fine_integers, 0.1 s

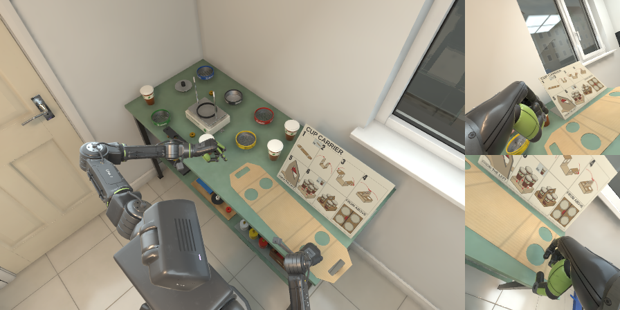R 439 -170 32, 0 0 -100, 100 -7 0, 17, tips 17 24 107, 17 70 108, 6 44 74, -10 40 66, -21 39 60. L 474 308 201, 45 -56 -70, -70 27 -66, 0, tips 21 -44 80, 18 -48 125, 7 -44 75, -10 -40 66, -22 -38 60. Base. Camera -12 -273 1266, 40 43 -81, 71 -70 -3
43914,-16992,3210,-22897,-21454,-2,1723,1716,2441,10667,1688,6955,10787,640,4373,7384,-962,4038,6599,-2118,3925,5969,47368,30788,20099,-14139,24127,-11628,0,2096,-4429,8047,1762,-4768,12453,661,-4403,7458,-979,-3965,6640,-2180,-3836,5955,0,0,0

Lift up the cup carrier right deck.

43922,-16995,3196,-22892,-21446,-12,1733,1709,2436,10659,1664,6960,10782,641,4357,7344,-988,4007,6588,-2100,3926,5980,47414,30807,20060,-14139,24122,-11630,0,2096,-4429,9347,1562,-6368,12853,561,-4403,8458,-979,-3965,6940,-2166,-3849,5977,-1,1,-1
